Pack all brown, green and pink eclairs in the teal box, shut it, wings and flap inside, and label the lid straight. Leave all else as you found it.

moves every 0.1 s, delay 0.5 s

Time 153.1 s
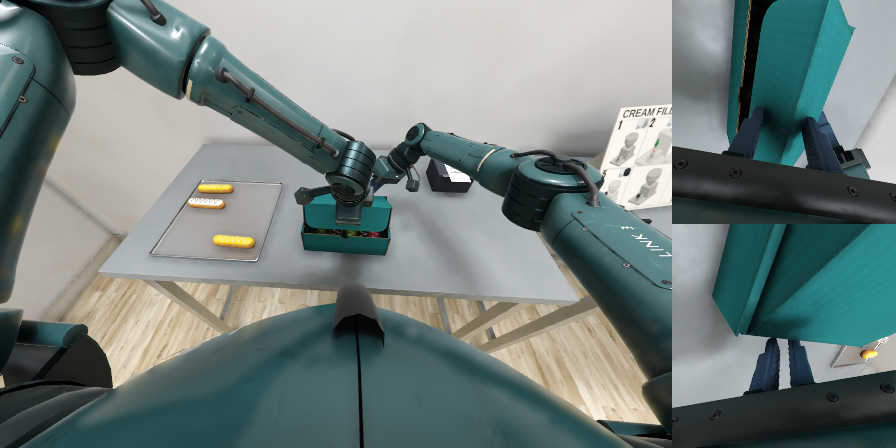C550 R523617373442582496433450446012e574552306 L510597342505587549507451587044e448503310 E504550

L500501496484500501500
R500501500 L500499495480500501500
L500498494478500501508
L501499494477500501500
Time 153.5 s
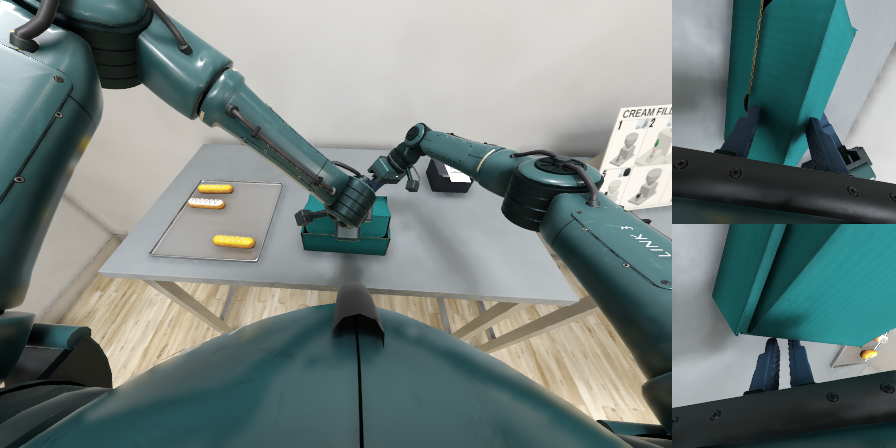C550 R523617373442582496433450446012e574552306 L510602340505581558507442581052e452507311 E504550

L501501493478500501500
L500504493482500501500
L499509494486501501500
L499514495491500501500e503515504
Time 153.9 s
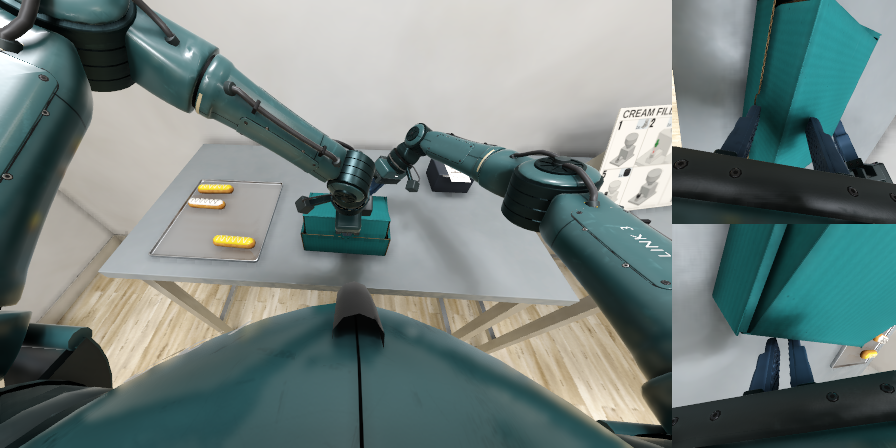C550 R523617373442582496433450446012e574552306 L510602338503593536508464593052e448507312 E504550

L499518496495500500500e505511503
L500518497498500500500
L500514499
L500508500
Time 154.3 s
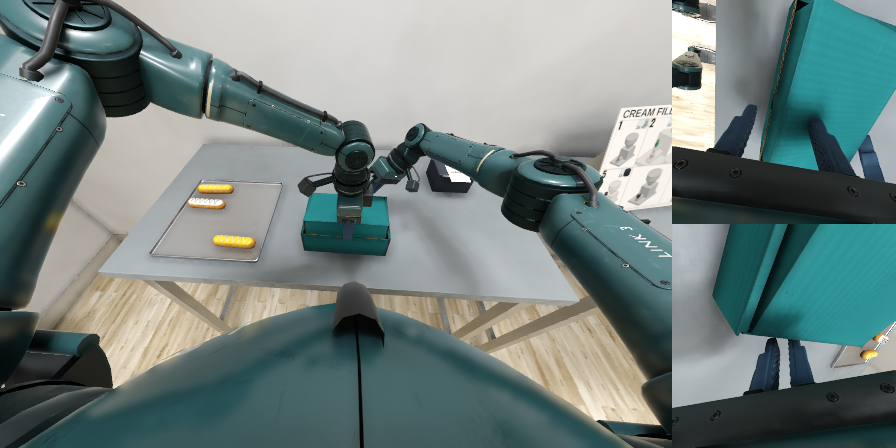C550 R523617373442582496433450446012e574552305 L510603335501600507508493599060e444514314 E504550

hold
hold
hold
hold
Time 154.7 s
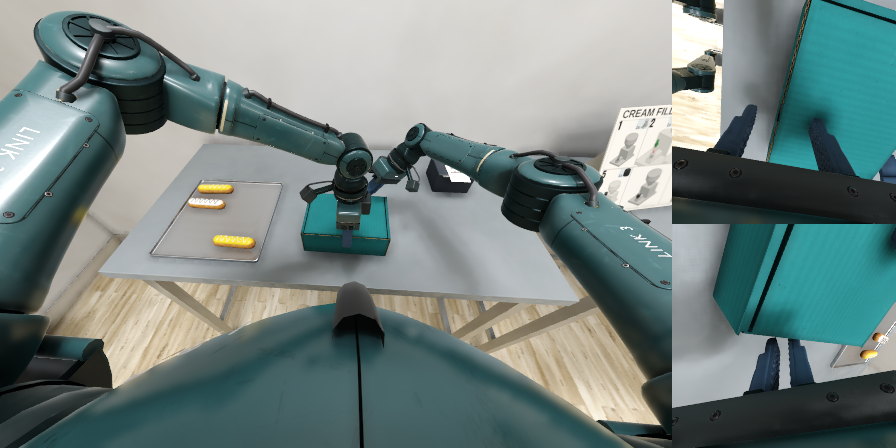C550 R523617373442582496433450446012e574552306 L510610334500600500508500600060e445520316 E504550

R508490505500501500500 L500496500
R518480510502501499514 L500490500
R528477511509499494500 L499482501
R534480508516497487500 L497477501500500500460
R539485505522496482500 L491476506500500500460
R540489502525495480500e545466483 L484478511500500500460e491495499
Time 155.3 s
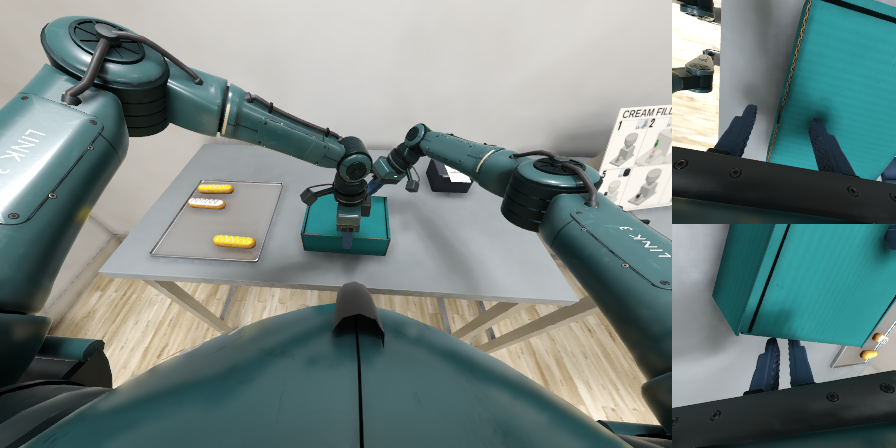C550 R523617373442582496433450446012e574552306 L510611334500600501508499600060e445521316 E504550

R540490500526494479500e538464481 L477486515500500500460e481492496
R539490500527494479500 L472492517500500500462e479494496
R538490500527494479500 L471495517e479500497
R538492500526494479500 L473496517500501500500e481501497
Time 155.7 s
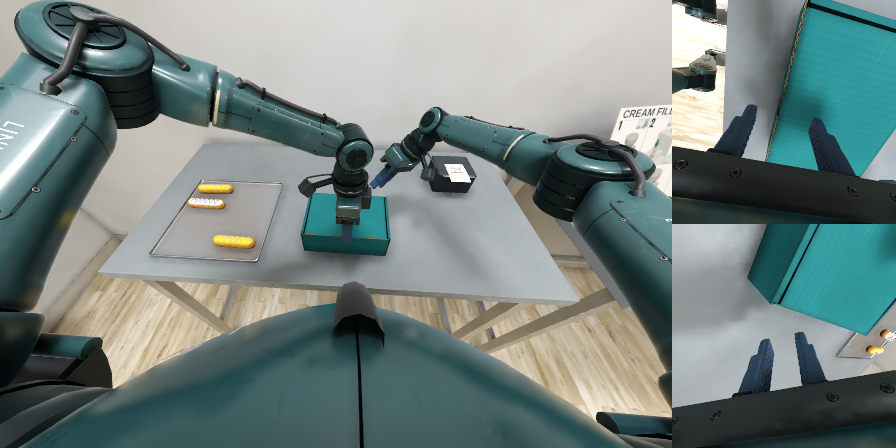C550 R534609377451587506429464439026e584544304 L509604334500600500508500600056e443517315 E504550

R536494500523494481500 L476497516e483499496
R533495499521495483500e524510482 L477496515
R533496499522495483500e530530478 L477496515
R536497500524495482500e531540474 L477496515
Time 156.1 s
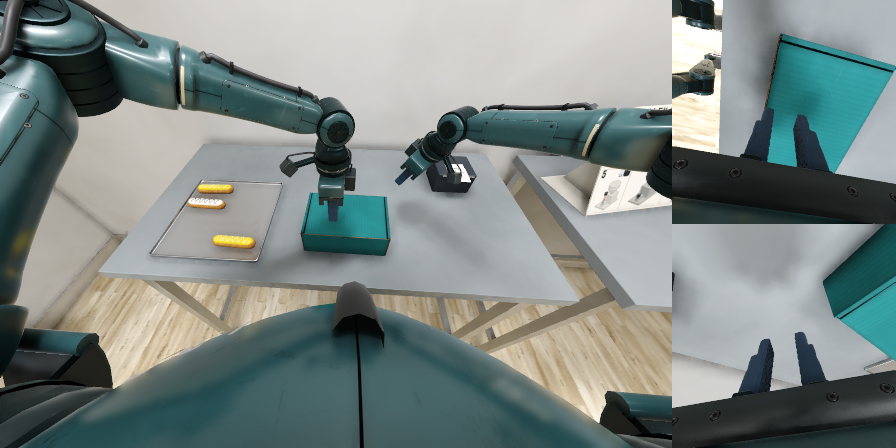C550 R552604378478589540431514429026e601529296 L500597340500600500508500600020e435514313 E504550

R539498500525495481500e527544470 L475497516e493499498
R540499499525495480500e523545468 L475497516e486505496
R540499498525495480500 L476496516e486507497
R536499498523496482500 L477497514
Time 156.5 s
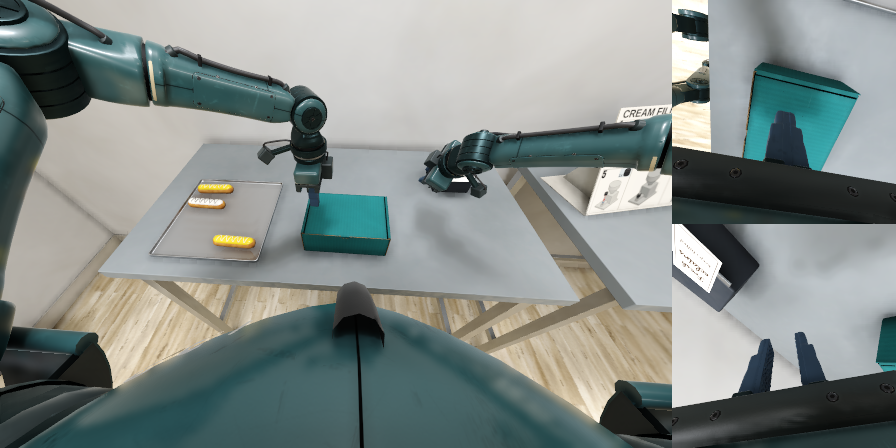C550 R568601377497573568447557437026e611525288 L489595347500600500509500600000e427514312 E504550

R529501497520496484500 L481497512
R521501497515496488500 L485498510
R514500498510497492500 L489498507
R507500499505499496500 L494499504
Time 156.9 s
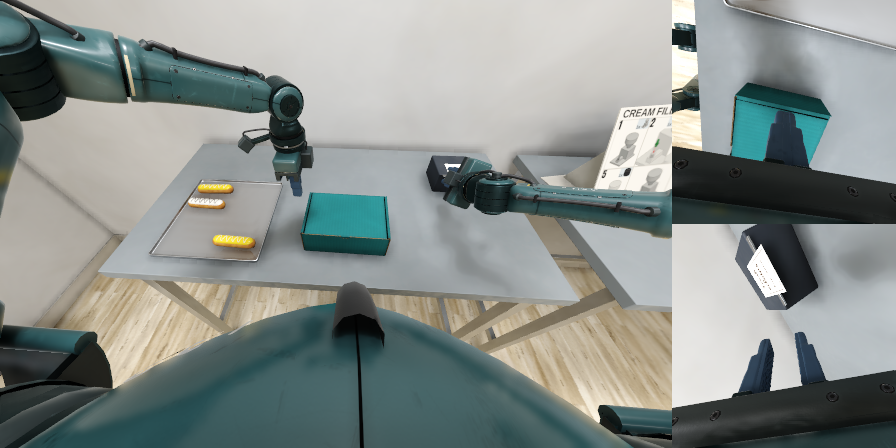C550 R584600376507544590472587460026e623543275 L478593354500600500509500600000e421514310 E504550

R502500500
hold
hold
hold
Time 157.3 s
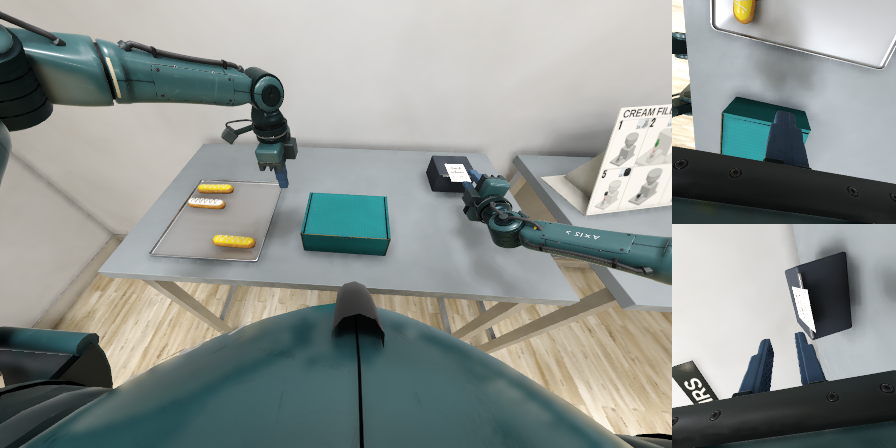C550 R597600375508514599495599486026e626552267 L469592360500600500509500600000e417516309 E504550

hold
R500510504
R500520507
R500525512
R500522516501500500496
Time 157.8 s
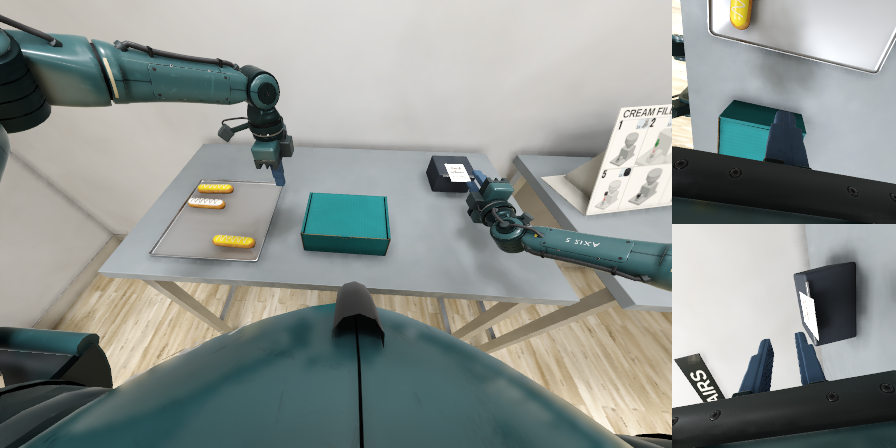C550 R599600375508509599499600491026e626553266 L468592361500600500509500600000e417516309 E504550

R501515519e485509517
R502507520500500500496
R501502519500500499496
R501502515499500500496
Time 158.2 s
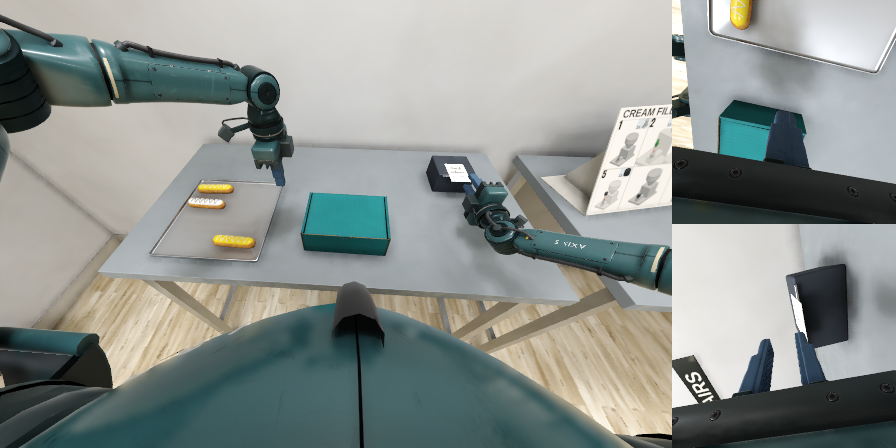C550 R599606377508509599499600491026e624556268 L468592361500600500509500600000e417516309 E504550

R501500509499500500496
R501499503500500500496
R500500500500500500496
R500500499500501500497
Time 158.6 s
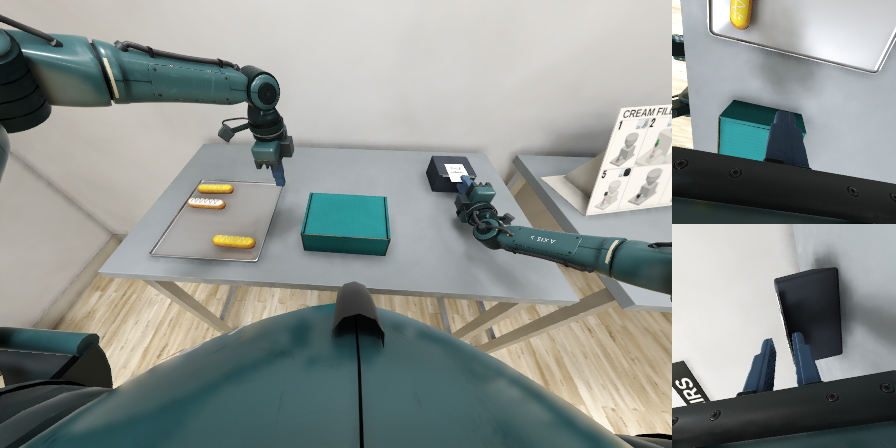C550 R600611385507508599499600492018e618560275 L468592361500600500509500600000e417516309 E504550

R500500500500500500497
R500500500500500500500
R500500500500500500497
hold
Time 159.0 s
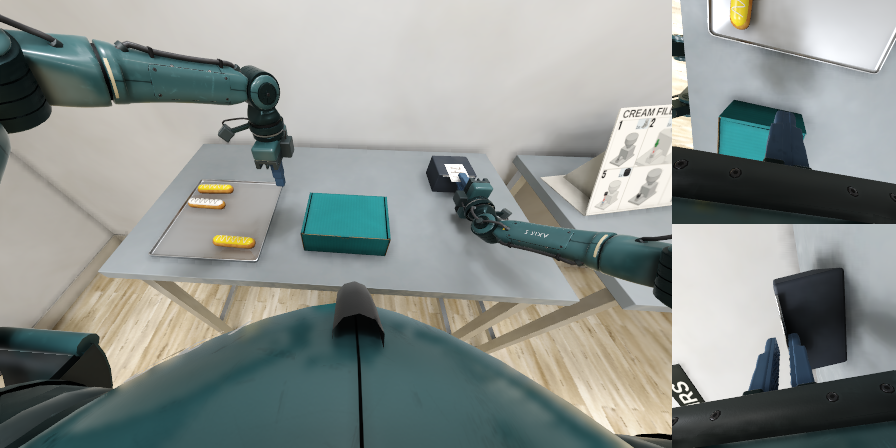C550 R600612389507509599499600491009e616561278 L468592361500600500509500600000e417516309 E504550

hold
R499488494
R498475487
R495469480
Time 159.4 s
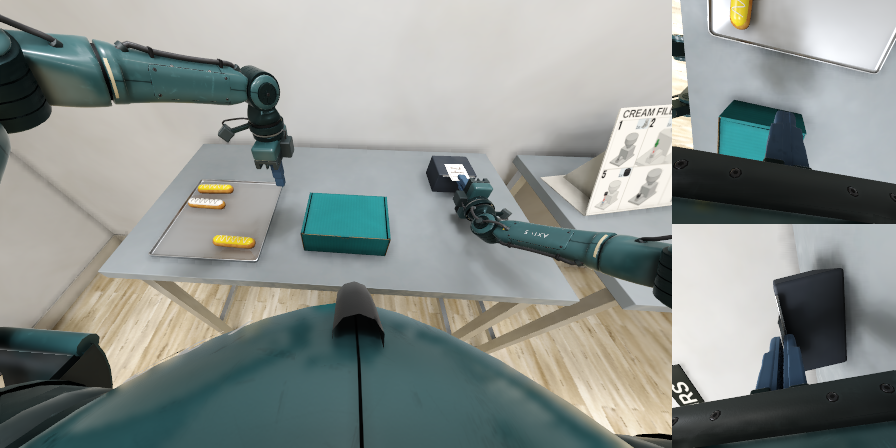C550 R600612389508509599499600491000e616561278 L468592361500600500509500600000e417516309 E504550

R488470474499500500500e519479482
R476476467497500500500e516481483
R466485460496500500500e512489484
R460490456496501500500e507493490
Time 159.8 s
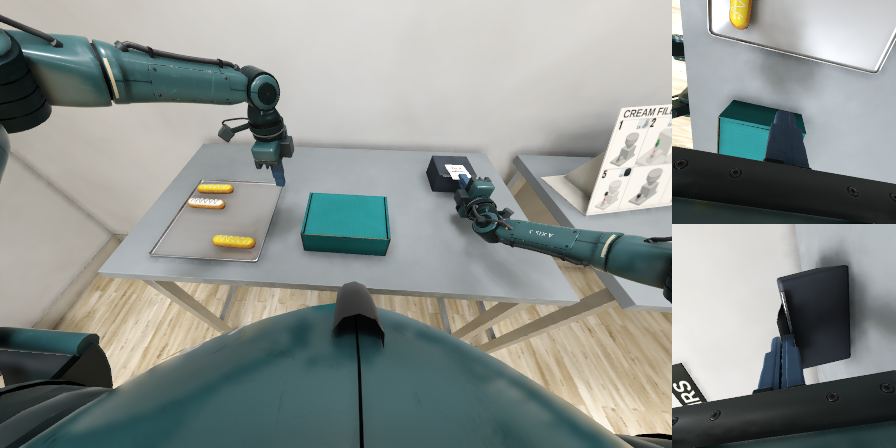C550 R600608387508509599499600491000e617560276 L468592361500600500509500600000e417516309 E504550

R457492456496501501500e503497496
R454494460496500501500e497502504
R450497465496500500500e490508514
R445500471496500500500e481512526
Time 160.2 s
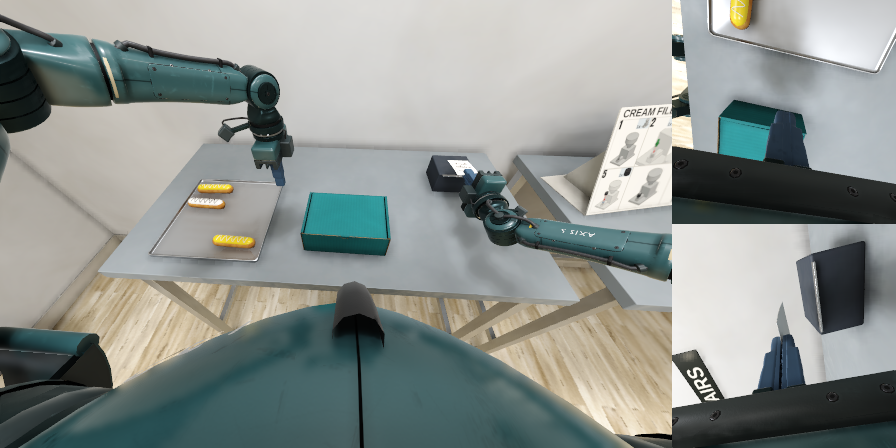C550 R592596374508512599499599488000e625552269 L468592361500600500509500600000e417516309 E504550

R442502476497500500500e472517534
R441504483498500500500e463521538
R439506489498500500500e455523539
R439508494e449524536
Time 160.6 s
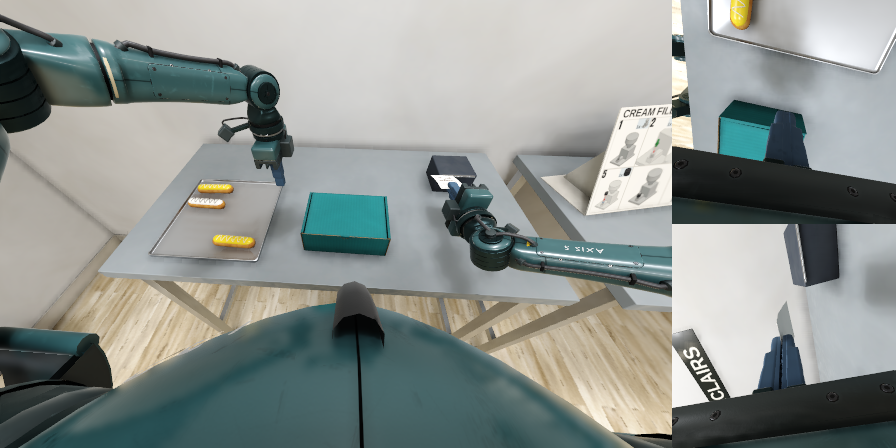C550 R572593356508518598498598482000e627550266 L468592361500600500509500600000e417517309 E504550

R439508496499500501500e445523531
R440508497e443521525
R442507498499500500500e444518519
R454506498e455514512
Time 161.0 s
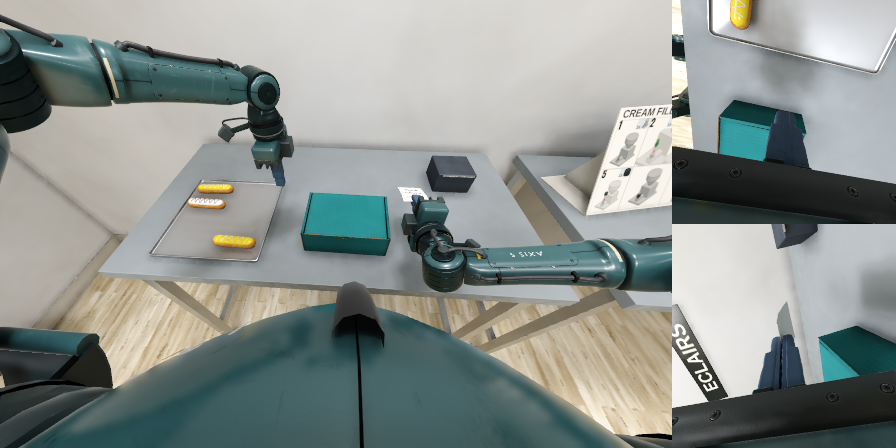C550 R547594346508523597498597477000e615557280 L468592361500600500509500600000e417516309 E504550

R468505498499500500500e469509506
R484502499
hold
hold
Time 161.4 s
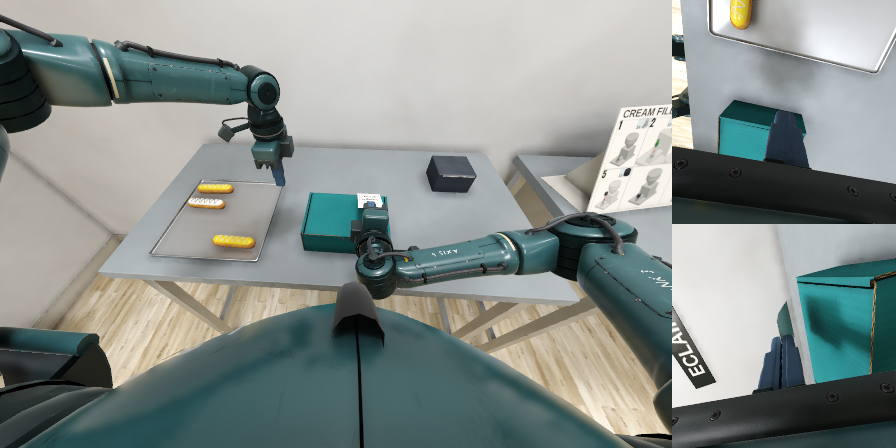C550 R520597345509525597498597476000e592567294 L468592361500600500509500600000e417516309 E504550

hold
R501506500 L511502499
R501511500 L524505499
R502513501 L537507500e528503510
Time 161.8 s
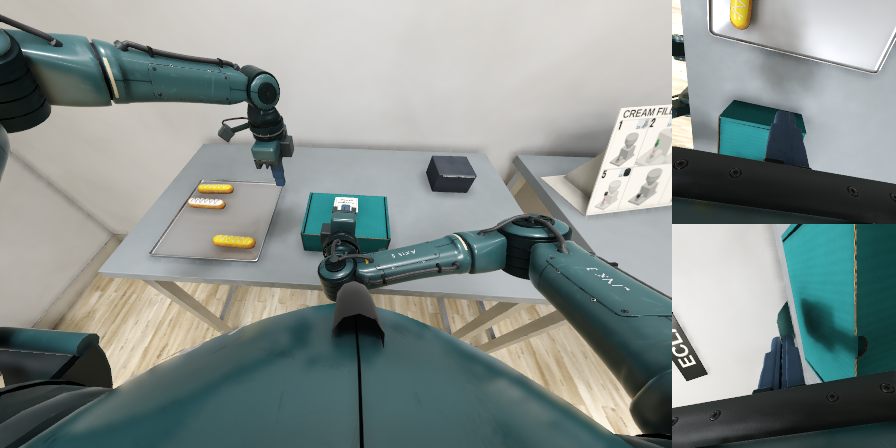C550 R508599344509526596498597474000e577571298 L468592361500600500509500600000e417516309 E504550

R502513501 L545509500e536504511
R501513500 L550510499e540506510
R501511501 L551510498
R500507501 L551510499
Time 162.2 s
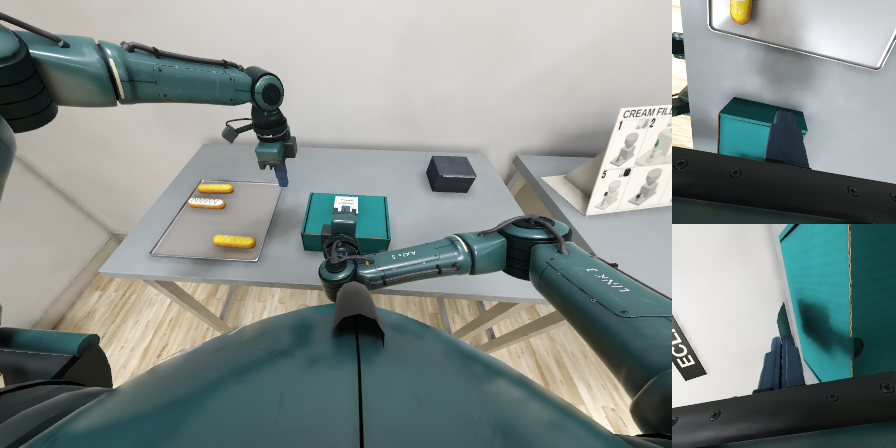C550 R509601344509526596498597474000e577572298 L471593361500600500509500600000e418517310 E504550

L548512499
L535515499
L522519499e521512500
L510520500e513509500
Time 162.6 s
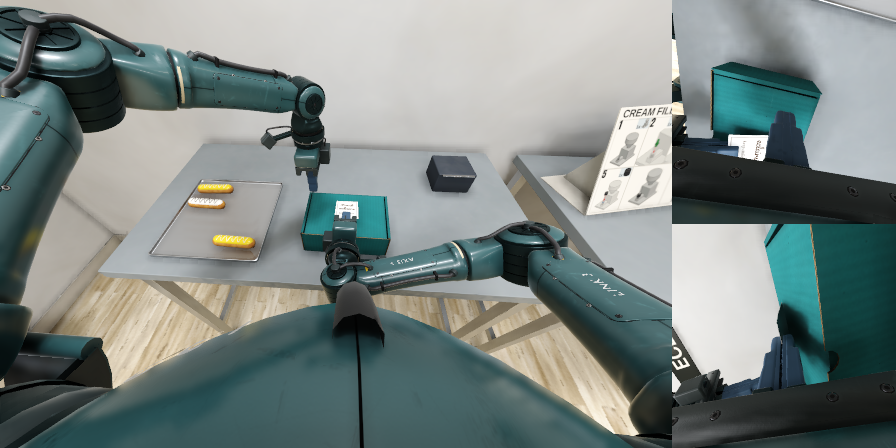C550 R509606345509526596498597474000e577574296 L491597360500600500509500600000e433519314 E504550

L503519501
L500511501
hold
L500500500
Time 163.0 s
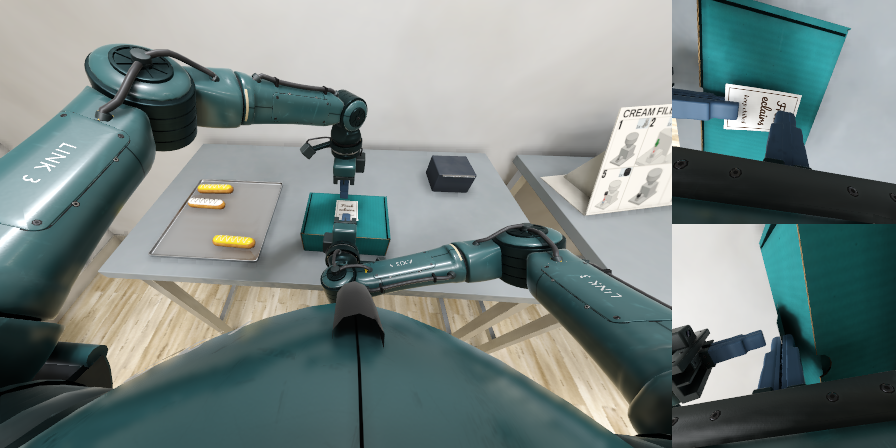C550 R509608345509526596498597474000e577575296 L509603359500600500509500600000e450526316 E504550

L500500500
hold
L500501500
L500503500
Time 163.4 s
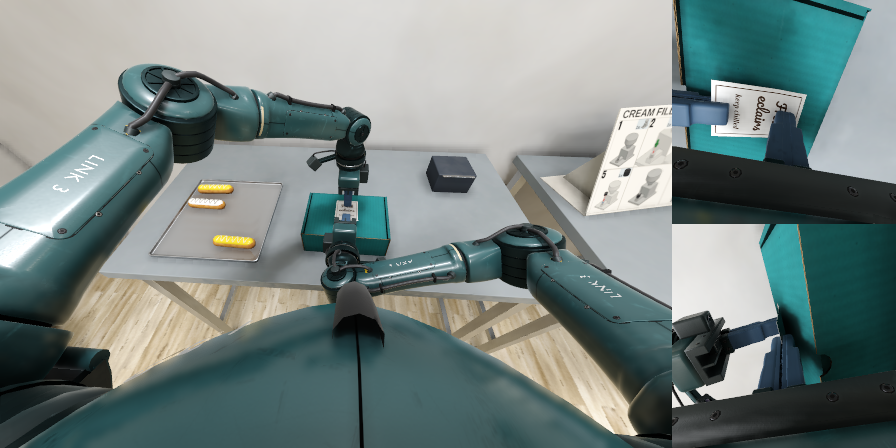C550 R509608345509526596498597474000e577575296 L511609359500600500509500600000e454530316 E504550

L500504500
L500504500
L500504500
hold
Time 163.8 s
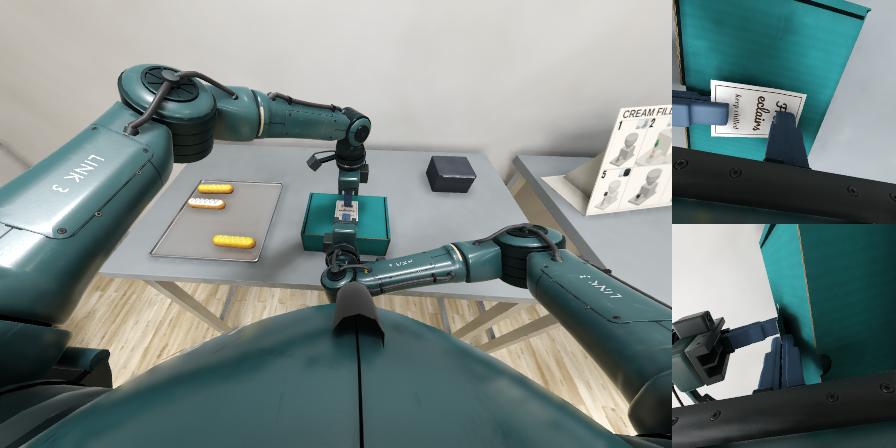C550 R509608345509526596498597474000e577575296 L511609359500600500509500600000e454530317 E504550

L500504500
hold
hold
R500500499500500500512
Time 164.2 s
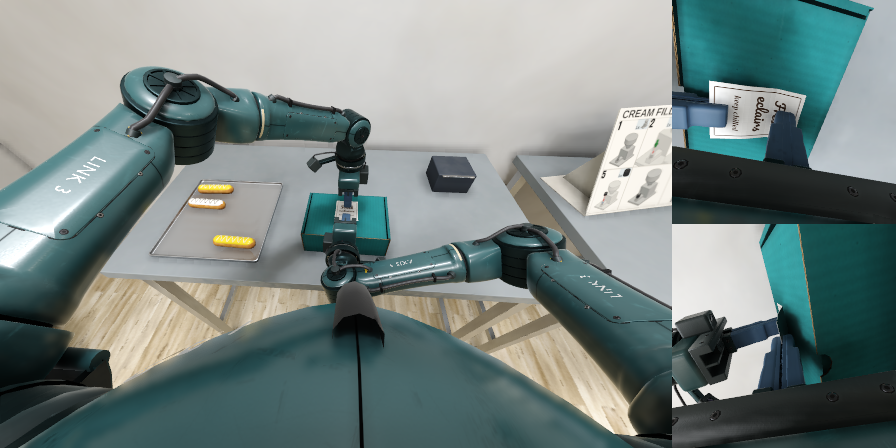C550 R509608345509526596498597474000e577575296 L511610359500600500509500600000e454531317 E504550

hold
hold
hold
R500499496
R499496488
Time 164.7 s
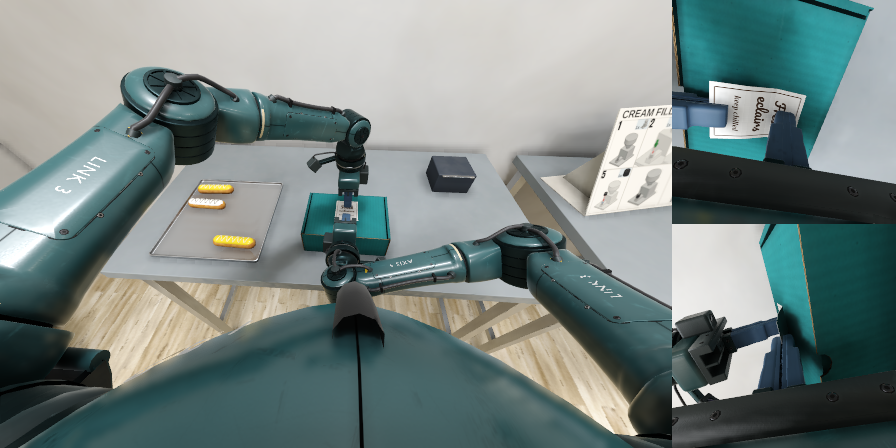C550 R509608345509526596498597474000e577575296 L511610360500600500509500600000e454531317 E504550

R499495483
R499495483
R499496487
hold
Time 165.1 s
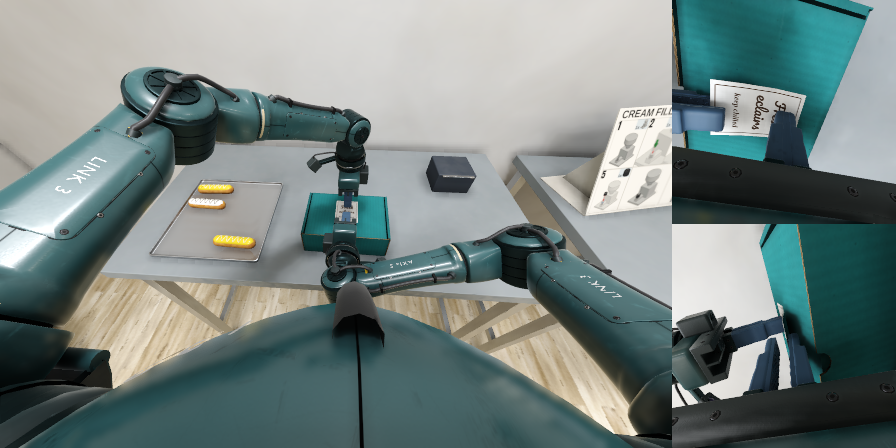C550 R509608345509526596498597475012e577575296 L511610360500600500509500600000e454531317 E504550

hold
hold
hold
hold
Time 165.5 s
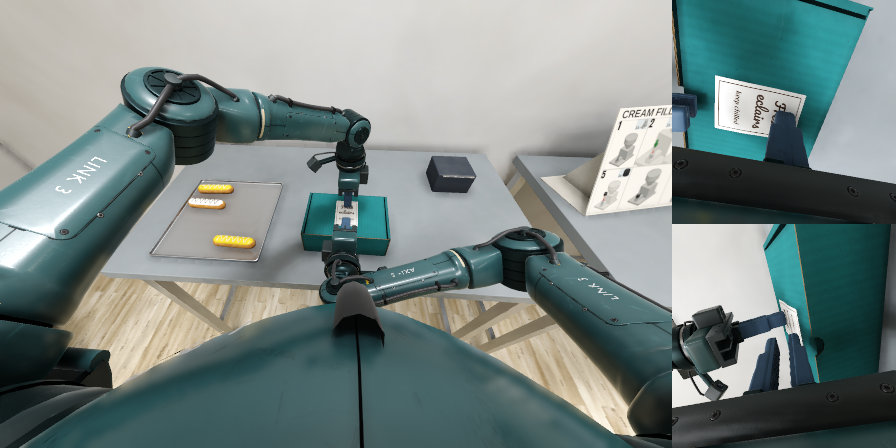C550 R509605338509526596498597474012e577576295 L511610360500600500509500600000e454531317 E504550

hold
R500501501
hold
R500500501
hold
R501499500
R509496498e508494502 L499500500
R520491497500500500540 L499496499500501500500
R533486498500500500540 L499494494
R543483499500500500540 L499493488
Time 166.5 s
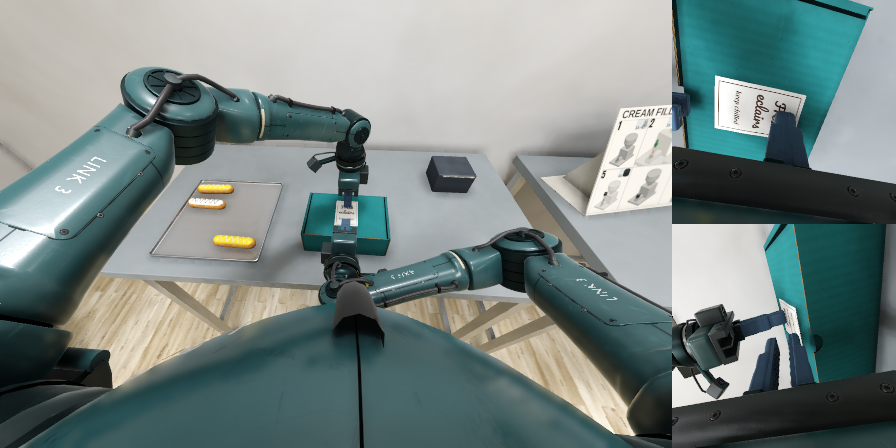C550 R508605337509526596498597474012e576577295 L511610360500600500509500600000e454531317 E504550

R548483503500500500538e548477488 L499497484
R549485508e548474484 L499502483
R548487511e547475478 L499506489
R545488510e541475476 L500507495
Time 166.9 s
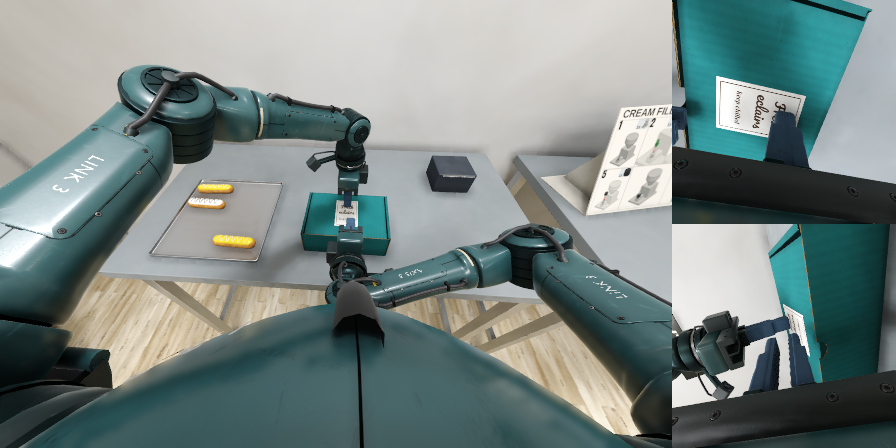C550 R513603336509526596498597474013e581574295 L511609359500600500510500600000e454530316 E504550

R535490508e531481479 L500508498
R524494505e520488484 L500508500
R512497503
L500505500
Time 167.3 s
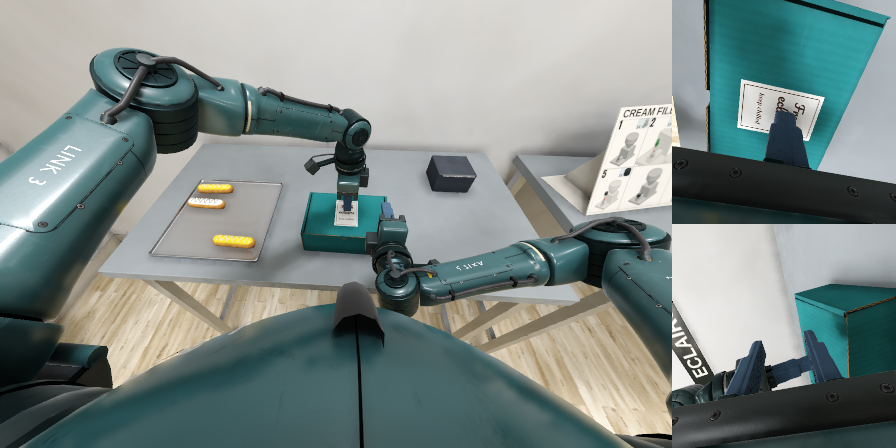C550 R533595337509526596498597474049e601565290 L510608353500600500510499600000e450526317 E504550

L500501500
L499495499
L499492494
L499493489
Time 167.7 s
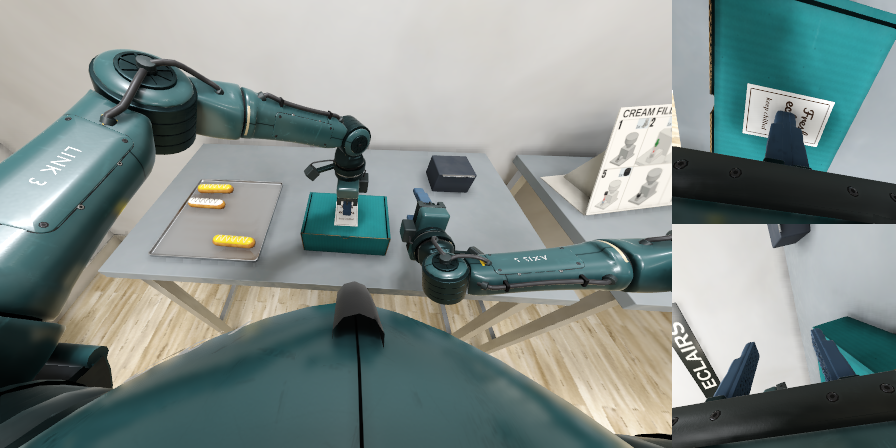C550 R548591340509526596498597474060e616556281 L510610352500600501510499600000e450527317 E504550

L499498484e495491499
L499502483e496492499
L499505488e498498500
L499507496e499501500
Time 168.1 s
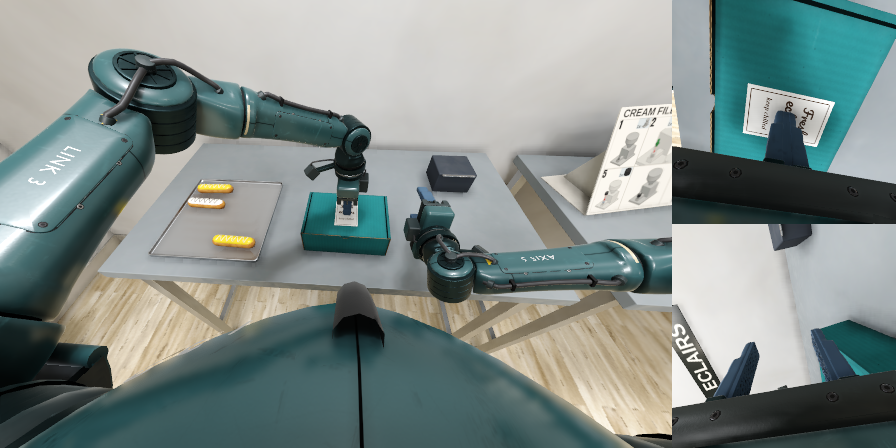C550 R549591341509526596498597474060e616556280 L510609352500600500510500600000e449526316 E504550

L500508500
L500507500
L500505500
L500504500499500500500
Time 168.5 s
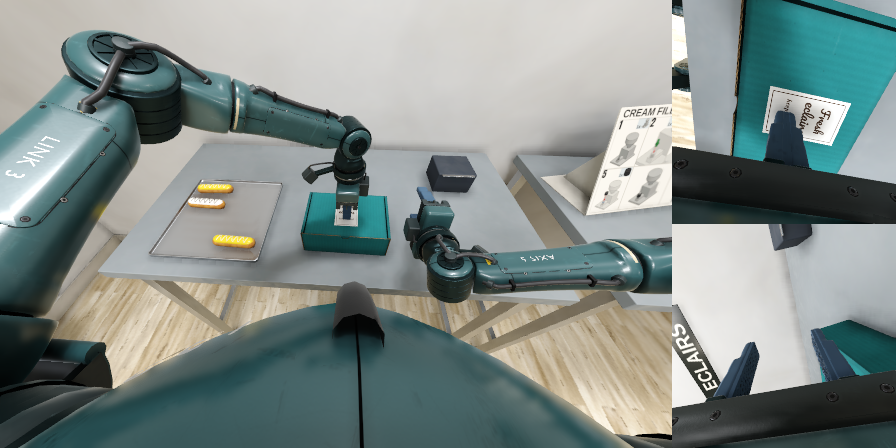C550 R549591341509526596498597474060e616556280 L510608345500600501510499600000e447523316 E504550

L500499500
L500492500
L500481500
L496473500500500500540
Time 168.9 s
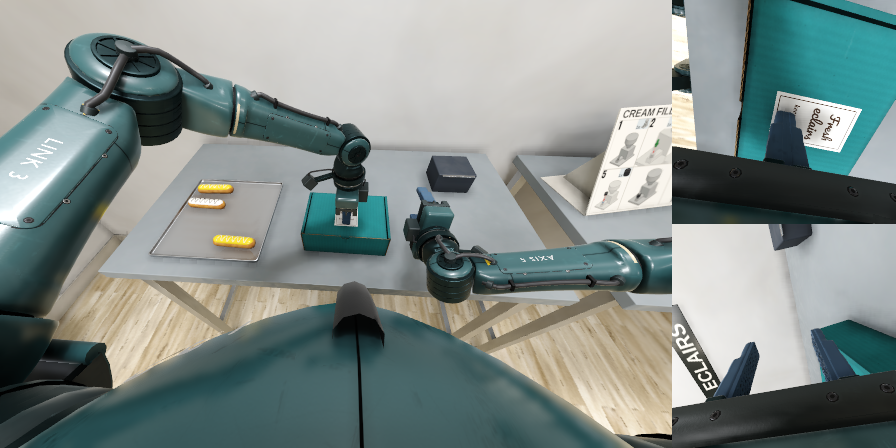C550 R549591341509526596498597474060e616556280 L509610345500600501510499600000e447524316 E504550

L482470501500500500540
L467470502500500500540e468479493
L455475504500500500540e460480490
L448481504500500500540e456486488
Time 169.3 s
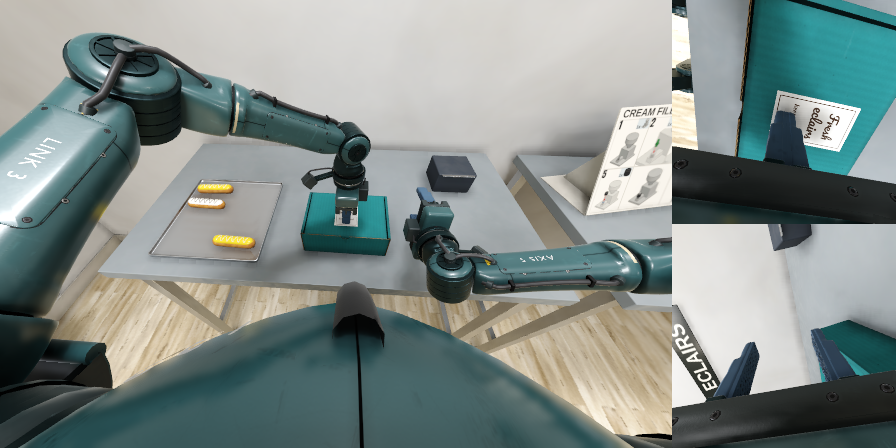C550 R549591341509526596498597474060e616556280 L509609344500600500510500600000e447523316 E504550

L447485504499500500533e456491486
L451486503e461494485
L462489502e471496487
L474493502
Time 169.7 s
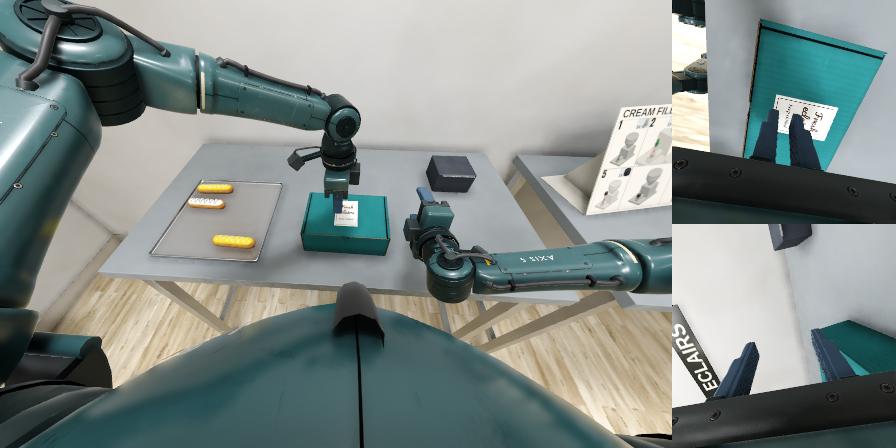C550 R549591341509526596498597474060e616556280 L502597345500600500510500600018e438516314 E504550

L487497501
L496499501
hold
hold
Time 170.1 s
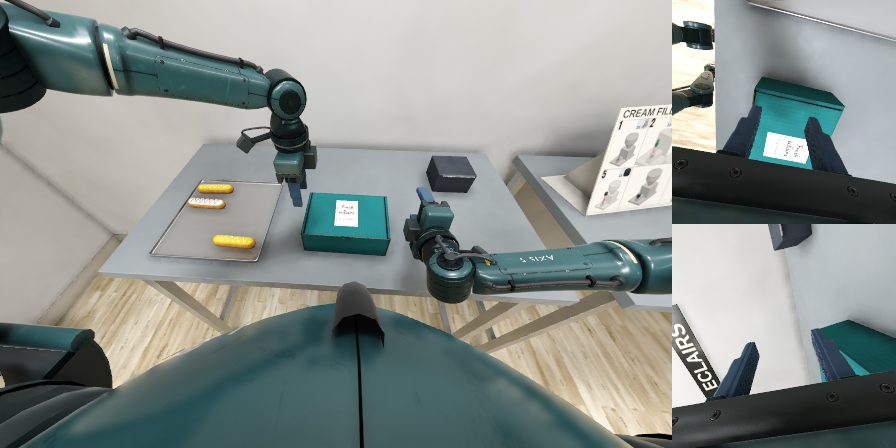C550 R549591341509526596498597474060e616556280 L479589347500600500510500600054e419511308 E504550

hold
hold
hold
hold
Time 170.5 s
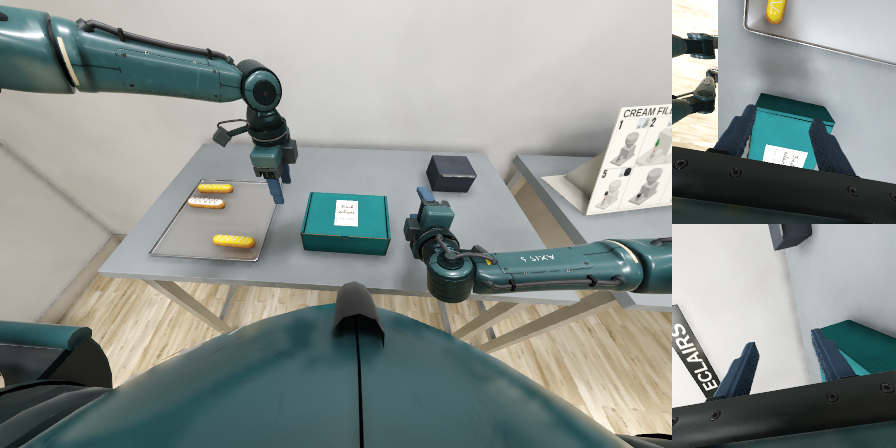C550 R549591341509526596498597474060e616556280 L472587348500600500510500600060e413510306 E504550

hold
hold
hold
hold
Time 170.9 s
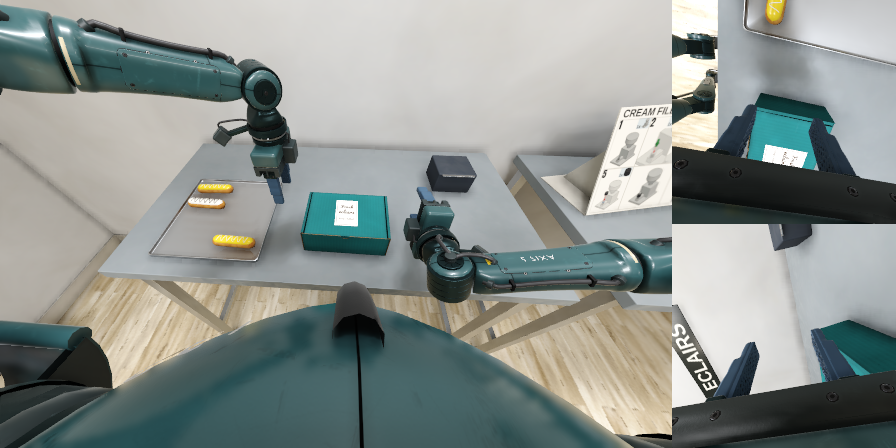C550 R549591341509526596498597474060e616556280 L472587348500600500510500600060e413510306 E504550

hold
hold
hold
hold
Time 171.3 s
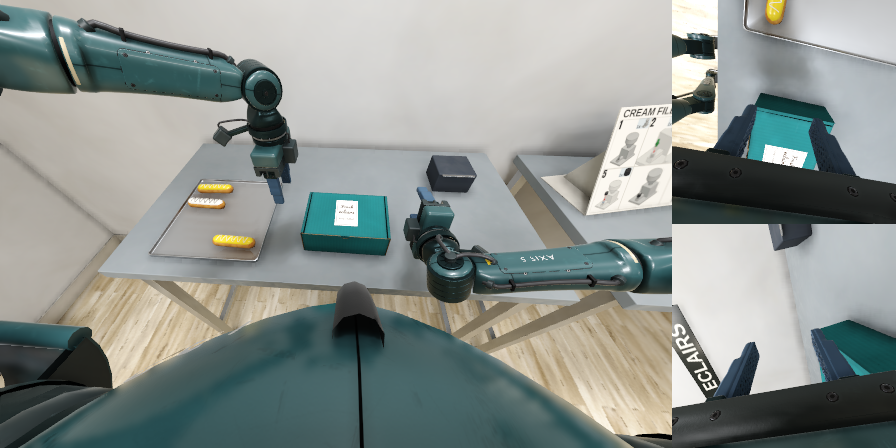C550 R549591341509526596498597474060e616556280 L472587348500600500510500600060e413510306 E504550

done
